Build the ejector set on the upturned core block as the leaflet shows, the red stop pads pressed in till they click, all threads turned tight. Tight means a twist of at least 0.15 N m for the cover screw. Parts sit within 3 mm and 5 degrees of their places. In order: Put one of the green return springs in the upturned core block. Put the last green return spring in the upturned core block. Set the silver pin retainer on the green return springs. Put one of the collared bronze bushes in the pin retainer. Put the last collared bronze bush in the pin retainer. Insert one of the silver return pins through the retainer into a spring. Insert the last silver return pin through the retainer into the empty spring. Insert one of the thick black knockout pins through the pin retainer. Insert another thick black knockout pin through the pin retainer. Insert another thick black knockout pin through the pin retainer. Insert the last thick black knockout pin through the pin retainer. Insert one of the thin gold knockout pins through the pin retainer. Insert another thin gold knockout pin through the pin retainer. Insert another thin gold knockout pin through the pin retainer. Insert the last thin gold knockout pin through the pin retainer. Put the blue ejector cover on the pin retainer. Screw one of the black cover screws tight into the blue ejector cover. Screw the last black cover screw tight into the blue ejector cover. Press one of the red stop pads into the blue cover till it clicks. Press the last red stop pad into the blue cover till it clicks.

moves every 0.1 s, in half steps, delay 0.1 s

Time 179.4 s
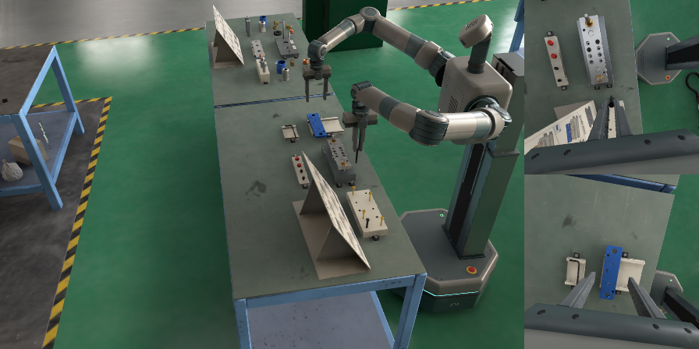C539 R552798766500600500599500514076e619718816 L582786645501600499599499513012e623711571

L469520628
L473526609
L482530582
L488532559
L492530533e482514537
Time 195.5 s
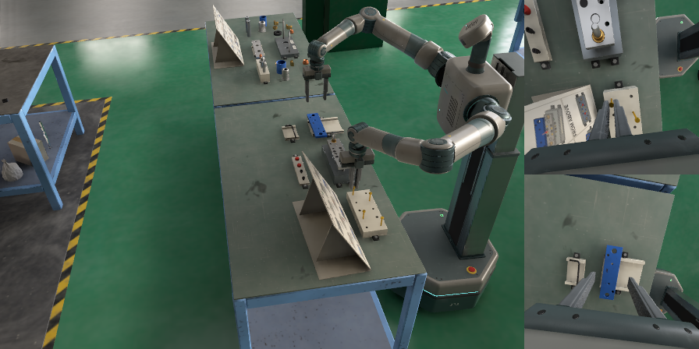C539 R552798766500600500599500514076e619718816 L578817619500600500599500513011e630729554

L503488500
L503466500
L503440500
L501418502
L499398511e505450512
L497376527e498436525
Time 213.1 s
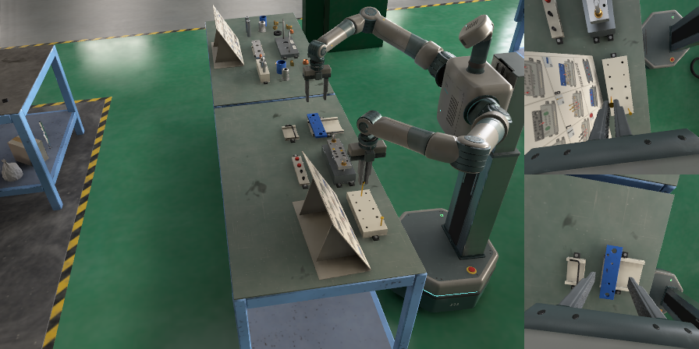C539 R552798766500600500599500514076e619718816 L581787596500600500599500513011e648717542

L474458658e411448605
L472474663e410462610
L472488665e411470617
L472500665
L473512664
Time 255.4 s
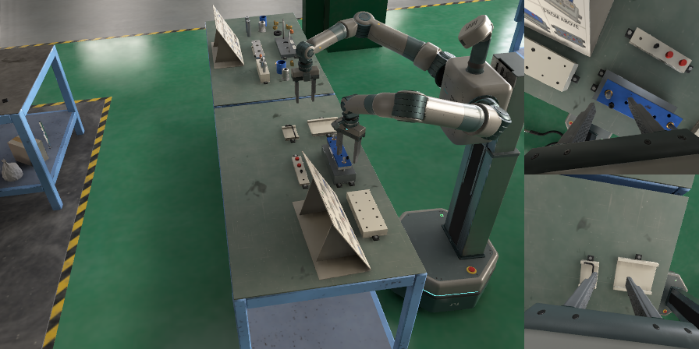C539 R538798764500600500599500513067e611720807 L577810660500600500423500564076e614704593

L503498497500398500500
L503498497
L503498497
hold
hold
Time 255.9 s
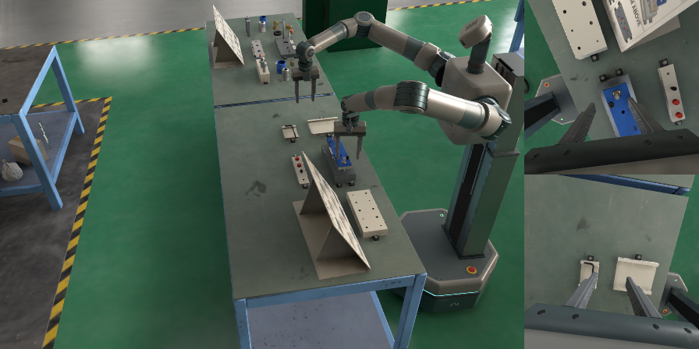C539 R538798764500600500599500513067e611720807 L577810660500600500400500505076e616699597

hold
L502500499500500500460
L504500499500500500460
L504502499500500500460
L503500497500508500460
L503500497500544500465
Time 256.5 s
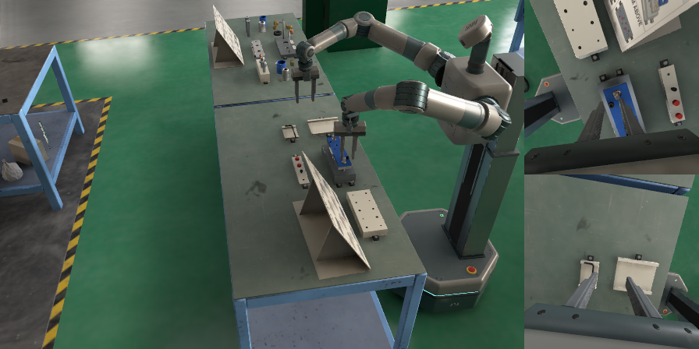C539 R538798764500600500599500513067e611720807 L577810660500600500400500505035e615699597

L502498499500588500500
L502498499500624500500
L502498499501640502500e488542474
L502498499501644502500
L502498499501646502500
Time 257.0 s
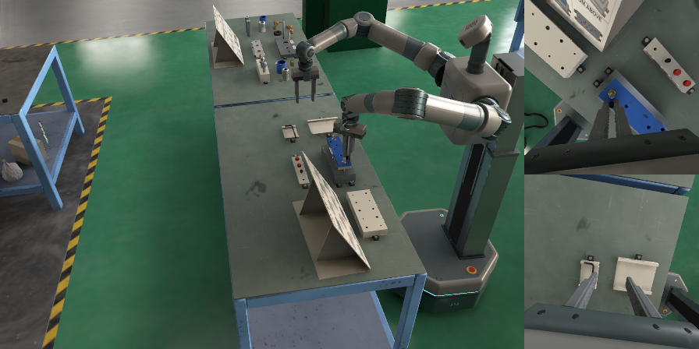C539 R538798764500600500599500513067e611720807 L577810660500600500419500558012e614704593

L502498499501646502500
L502498499500646500500
L502498499500646500500e491538484
L502498499500646500500
L502498499501646502500
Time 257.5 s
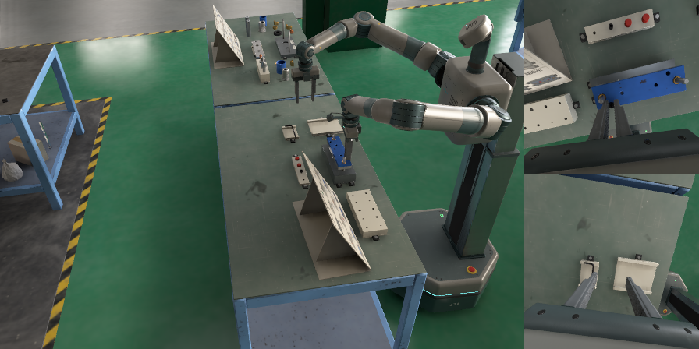C539 R538798764500600500599500513067e611720807 L577810660500600500506500600012e612712589

L502498499501646502500e494534487
L502498499500646500500
L502498499500648500500
L502498499500648500500
L502498499500646500500e495530491
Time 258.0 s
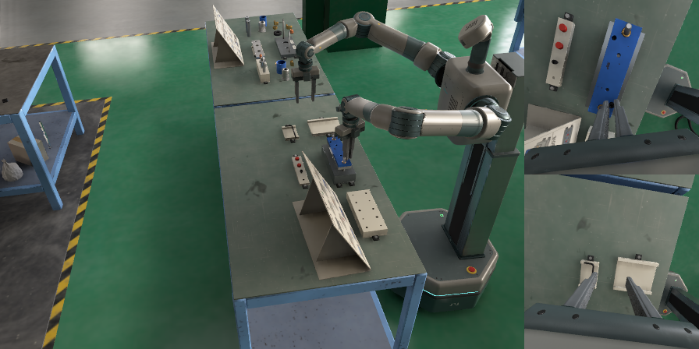C539 R538798764500600500599500513067e611720807 L577810660500600500588500548012e611718586

L502498499500646500500
L502498499500646500500
L502498499500646500500e495526494
L502498499500646500500
L502498499500646500500
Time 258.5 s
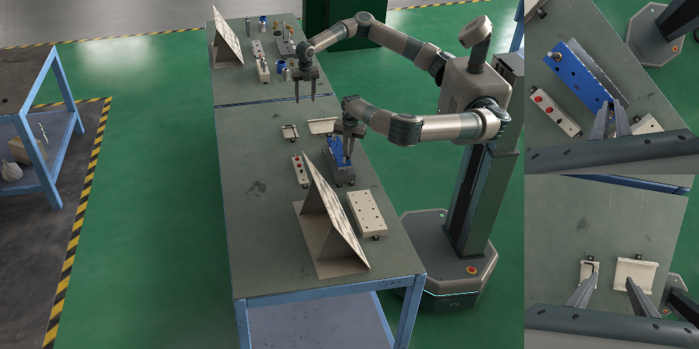C539 R538798764500600500599500513067e611720807 L577810660500600500587500450012e611724584

L502498499500640500500e496520498
L502496499500602500500
L502496499500558500500
hold
hold
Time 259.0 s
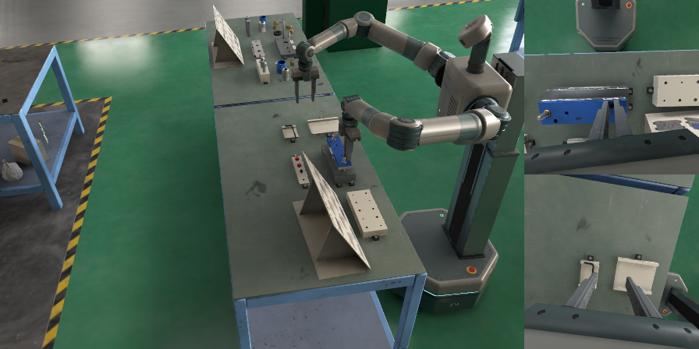C539 R538798764500600500599500513067e611720807 L577810660500600500523500403012e610727583

hold
hold
L502496499500456500540
L502496499500410500540
L502496499500374500540
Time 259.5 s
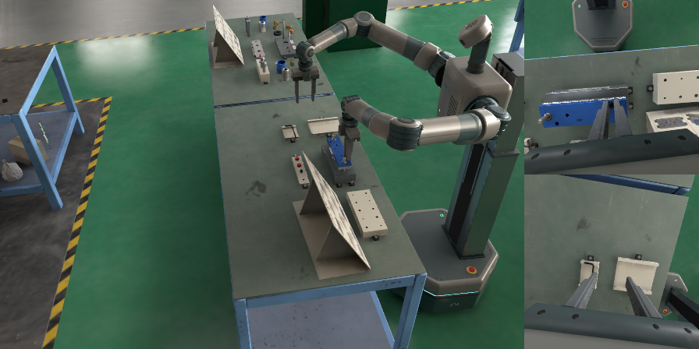C539 R538798764500600500599500513067e611720807 L577810660500600500523500403014e610727583

L504500499500360500531e501482510
L504500499500356500500
L504500499500354500500
L502498499500352500500e501480510
L502498499500352500500
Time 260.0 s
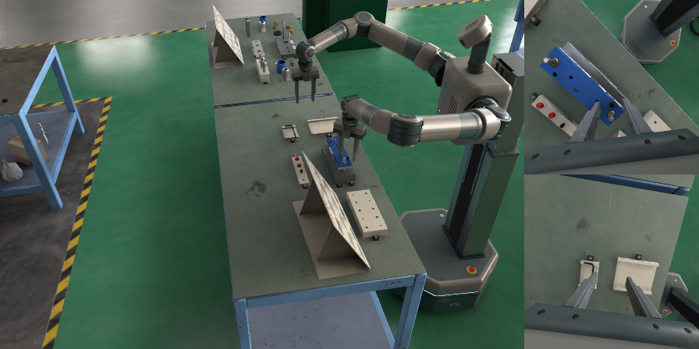C539 R538798764500600500599500513067e611720807 L577810660500600500592500460054e611723584

L503498497500354500500e502474511
L503498497500354500500
L503498497500354500500
L502498499501354502500e503474513
L502498499501354502500
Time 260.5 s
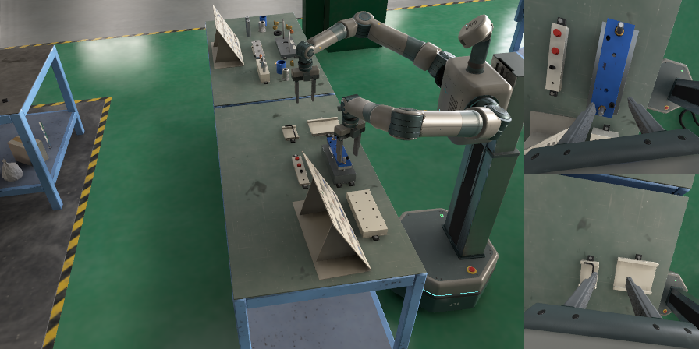C539 R538798764500600500599500513067e611720807 L577810660500600500582500557076e611718586

L503498500500354500500
L504498499500354500500e504468520
L503498497500352500500
L503498497500352500500
L502498499500354500500
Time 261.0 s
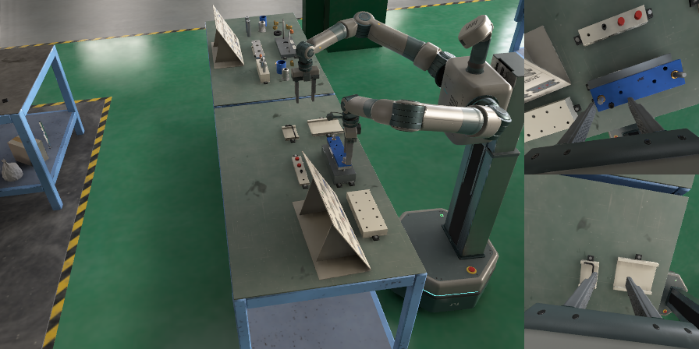C539 R538798764500600500599500513067e611720807 L577810660500600500494500600076e613711589

L502498499500354500500e505466524
L502498499500354500500
L502498499500354500500
L503498497500362500500
L503498497500398500500
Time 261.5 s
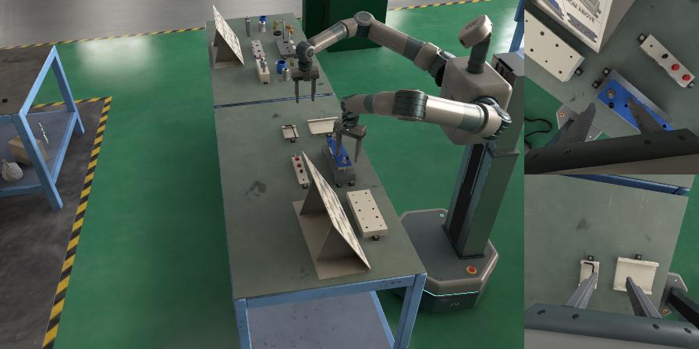C539 R538798764500600500599500513067e611720807 L577810660500600500412500548076e614704593

hold
hold
hold
hold
L502498499
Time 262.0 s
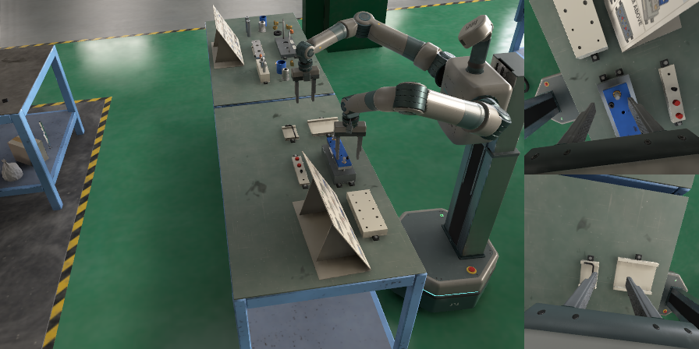C539 R538798764500600500599500513067e611720807 L577810660500600500400500505076e615700596

L502498499500500500460
L503496497500500500460
L503498497500500500460
L503498497500500500460
hold
hold
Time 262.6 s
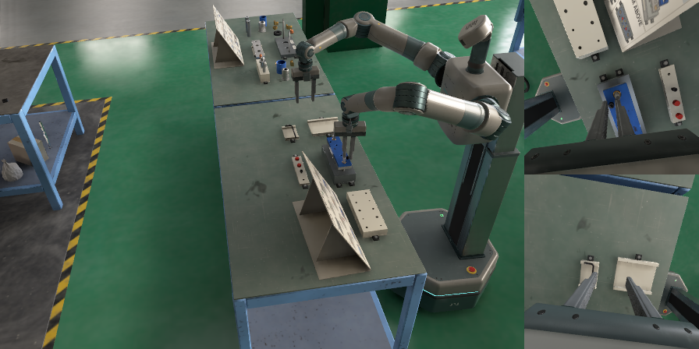C539 R538798764500600500599500513067e611720807 L577810660500600500400500505012e615700596

L502498499500524500500
L502498499500568500500e494520490
L502498499501608502500
L502498499501632502500
L502498499501642502500
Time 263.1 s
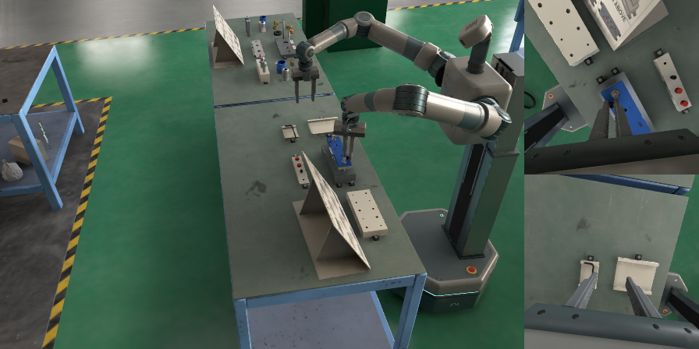C539 R538798764500600500599500513067e611720807 L577810660500600500405500532012e615702595

L502498499500644500500
L502498499500646500500e489542478
L502498499501646502500
L503498500501646502500
L502498499501646502500
